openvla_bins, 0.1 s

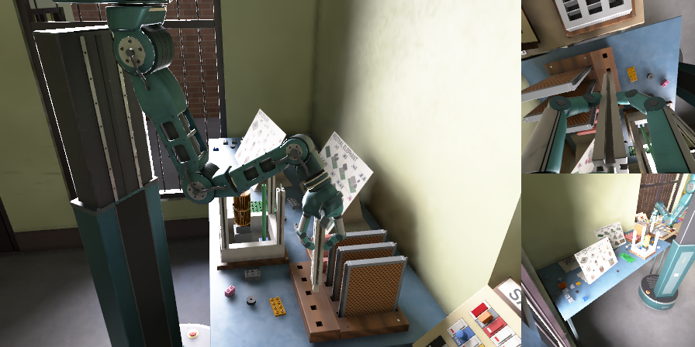R 145 170 881, 1 90 44, -81 -25 54, 21, tips 0 -19 151, 18 10 151, -14 8 150. Base. Camera 1565, -1 -90 -44

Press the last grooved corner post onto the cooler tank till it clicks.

128 117 122 128 128 128 10 128 128 128 128 128 128 128 128 128 128 128 128
